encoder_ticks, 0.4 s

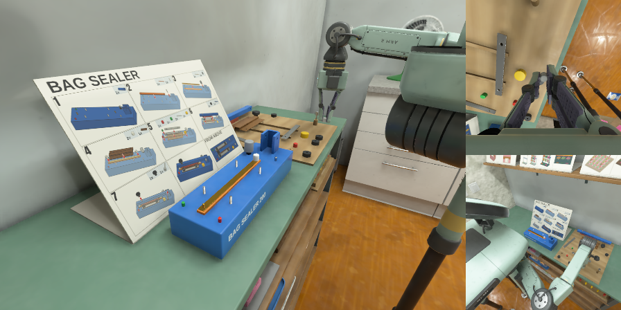R joints 117 101 -78 114 -75 96 73, 451 -372 84, 0 0 -100, -96 -27 0, 11. Torso joints 608. Base. Camera 323 460 323, 46 -77 -45, -86 -51 0
3384,3192,1163,3347,1190,3145,2880,11,608,0,0,2048

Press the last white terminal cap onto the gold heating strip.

3372,3235,1262,3484,1296,3160,2998,0,607,0,0,2048
